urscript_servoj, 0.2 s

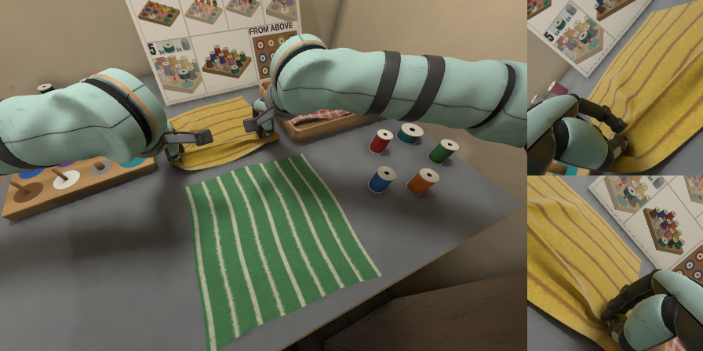R joints 116 48 -77 97 89 -79 80, 643 -1 11, 1 0 -100, 92 40 1, 0, tips 11 43 97, 19 44 102, 3 68 104. L joints 99 67 -58 125 105 -128 141, 570 172 13, 1 1 -100, -93 -35 -1, 0, tips 18 -44 99, 23 -51 104, 4 -29 99. Torso joints 53. Base. Head 0 28. Camera 304 0 315, 60 0 -80, 0 -100 0
servoj([2.0314, 0.8396, -1.3442, 1.6918, 1.5529, -1.3716, 1.3935]) # right
rq_move(254) # right
set_thumb([0.011, 0.043, 0.097]) # right
set_index([0.019, 0.044, 0.102]) # right
set_middle([0.003, 0.068, 0.104]) # right
servoj([1.7337, 1.1709, -1.0201, 2.1797, 1.8245, -2.2401, 2.4637]) # left
rq_move(255) # left
set_thumb([0.018, -0.044, 0.099]) # left
set_index([0.023, -0.051, 0.104]) # left
set_middle([0.004, -0.029, 0.099]) # left
set_torso([0.053])
set_base([0.000, 0.000, 0.0000])
set_head([-0.0003, 0.4888])

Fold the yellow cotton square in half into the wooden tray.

servoj([2.0317, 0.8395, -1.3443, 1.6908, 1.5539, -1.3722, 1.3930]) # right
rq_move(255) # right
set_thumb([0.017, 0.059, 0.088]) # right
set_index([0.016, 0.025, 0.093]) # right
set_middle([0.003, 0.061, 0.103]) # right
servoj([1.7330, 1.1701, -1.0213, 2.1783, 1.8239, -2.2404, 2.4636]) # left
set_thumb([0.018, -0.065, 0.085]) # left
set_index([0.016, -0.031, 0.095]) # left
set_middle([0.005, -0.026, 0.098]) # left
set_base([0.000, 0.000, -0.0001])
